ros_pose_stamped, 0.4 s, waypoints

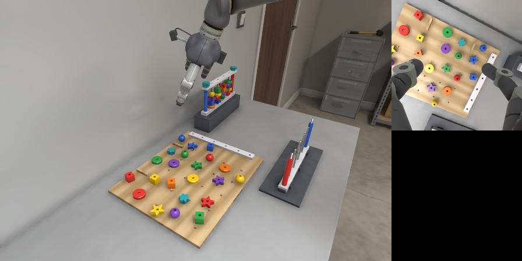R 837 -103 296, 37 6 -93, 28 -96 5, 91, tips 0 -64 176, 30 124 157, 0 50 178, -30 124 157. Base. Camera 469 536 595, 40 -76 -52, -88 -47 1
pose: {position: {x: 0.8365, y: -0.1030, z: 0.2961}, orientation: {x: -0.971, y: -0.143, z: -0.192, w: 0.004}}
gripper: {position: 0.0914}
thumb: {thumb_x: 0.0000, thumb_y: -0.0645, thumb_z: 0.1758}
index: {index_x: 0.0303, index_y: 0.1243, index_z: 0.1567}
middle: {middle_x: 0.0000, middle_y: 0.0502, middle_z: 0.1780}
ring: {ring_x: -0.0303, ring_y: 0.1243, ring_z: 0.1567}
base: {forward: 0.0000, left: 0.0000, turn_left: 0.000}

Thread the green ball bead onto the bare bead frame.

pose: {position: {x: 0.8547, y: -0.1159, z: 0.2061}, orientation: {x: -0.958, y: -0.245, z: -0.152, w: 0.000}}
gripper: {position: 0.0594}
thumb: {thumb_x: 0.0000, thumb_y: -0.0498, thumb_z: 0.1759}
middle: {middle_x: 0.0000, middle_y: 0.0310, middle_z: 0.1780}
base: {forward: 0.0000, left: 0.0000, turn_left: -0.001}
